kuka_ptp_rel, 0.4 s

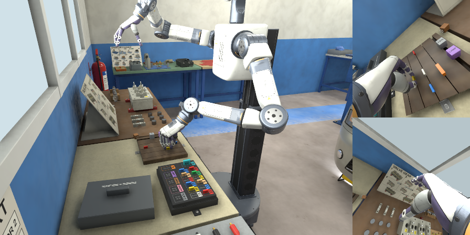R joints 99 24 -69 93 -115 99 -118, 595 -63 1261, 0 0 -100, 100 0 0, 96, tips 15 -12 123, 21 106 124, 4 106 125, -13 107 122, -28 104 102. L joints -1 46 -26 120 10 -66 51, 455 270 836, 5 0 -100, -99 -10 -5, 5, tips 15 -32 124, 16 -60 126, 7 -44 69, -10 -40 61, -21 -40 56. Torso joints 764. Base. Camera 579 1133 1352, -17 -90 -39, -98 19 0

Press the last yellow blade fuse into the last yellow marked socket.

L: PTP_REL {A1 0.30, A2 0.37, A3 0.34, A4 0.93, A5 0.69, A6 -0.98, A7 -0.09}
L: GRIP(0.0)
L: SET_middle({middle_x 0.1, middle_y -0.1, middle_z -3.2})
L: SET_ring({ring_x 0.1, ring_y -0.9, ring_z -3.0})
L: SET_little({little_x -0.5, little_y -0.8, little_z -2.3})
